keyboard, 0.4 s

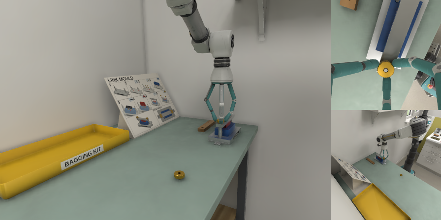R 208 218 752, 0 100 0, 72 0 -69, 27, tips 0 -20 198, 18 9 199, -16 11 199. Base. Camera 309, -1 22 98, 100 4 0

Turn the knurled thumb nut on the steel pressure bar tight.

> q28 thumb 0 -1 0 middle -1 1 0
